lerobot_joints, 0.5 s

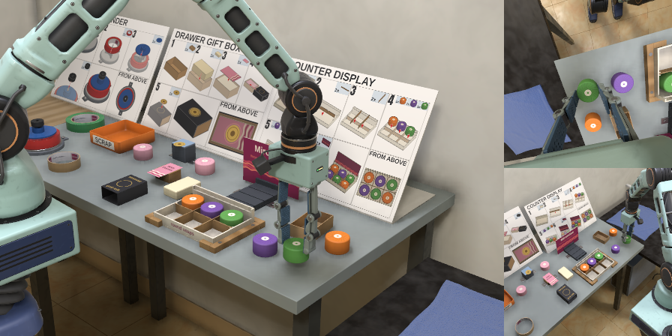R joints 27 40 -5 101 5 39 -38, 466 -261 71, 1 0 -100, -6 100 -1, 47. Torso joints 372. Base. Camera -462 -1049 739, 66 64 -40, 70 -71 0
{"j1.pos": 26.9, "j2.pos": 40.2, "j3.pos": -5.2, "j4.pos": 100.8, "j5.pos": 5.2, "j6.pos": 38.8, "j7.pos": -38.3, "grip.pos": 34, "t1.pos": 372.5, "forward.pos": 0.0, "left.pos": 0.0, "turn_left.pos": 0.0}

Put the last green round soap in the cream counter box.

{"j1.pos": 16.7, "j2.pos": 30.2, "j3.pos": -5.4, "j4.pos": 112.0, "j5.pos": 4.3, "j6.pos": 37.7, "j7.pos": -28.1, "grip.pos": 27, "t1.pos": 372.5, "forward.pos": -0.2, "left.pos": 0.0, "turn_left.pos": 0.0}
